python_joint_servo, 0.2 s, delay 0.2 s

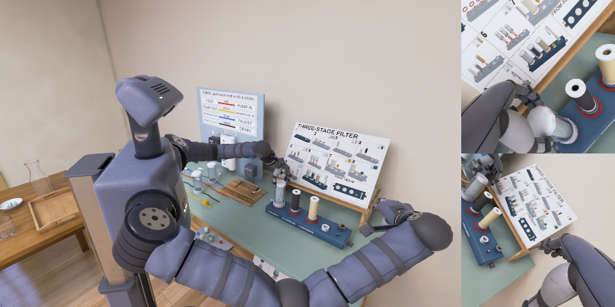R joints 60 17 -14 63 73 -83 -61, 698 -141 259, 29 31 -91, 22 90 38, 96, tips 15 -12 123, 21 106 124, 4 106 125, -13 107 122, -28 104 102. L joints 48 52 -44 117 36 -97 68, 537 288 166, 0 0 -100, -91 -42 0, 49, tips 15 -14 124, 24 -77 125, 6 -78 126, -10 -40 66, -22 -39 59. Torso joints 748. Base. Camera 213 -602 742, 9 91 -41, 99 -12 -3
right.servo_j([1.056, 0.290, -0.241, 1.100, 1.270, -1.452, -1.073])
right.gripper.move(0.096)
right.move_thumb(0.015, -0.012, 0.123)
right.move_index(0.021, 0.106, 0.124)
right.move_middle(0.004, 0.106, 0.125)
right.move_ring(-0.013, 0.107, 0.122)
right.move_little(-0.028, 0.104, 0.102)
left.servo_j([0.835, 0.912, -0.775, 2.040, 0.625, -1.698, 1.183])
left.gripper.move(0.049)
left.move_thumb(0.015, -0.014, 0.124)
left.move_index(0.024, -0.077, 0.125)
left.move_middle(0.006, -0.078, 0.126)
left.move_ring(-0.010, -0.040, 0.066)
left.move_little(-0.022, -0.039, 0.059)
torso.move(0.748)
base.move(0.000, 0.000, 0.000)

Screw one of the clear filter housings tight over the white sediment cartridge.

right.servo_j([1.057, 0.289, -0.242, 1.097, 1.269, -1.452, -1.073])
left.servo_j([0.794, 1.040, -0.730, 2.011, 0.872, -1.360, 0.719])
left.gripper.move(0.030)
left.move_thumb(0.018, -0.050, 0.115)
left.move_index(0.022, -0.061, 0.122)
left.move_middle(0.006, -0.061, 0.120)
left.move_ring(-0.010, -0.040, 0.063)
left.move_little(-0.021, -0.039, 0.056)
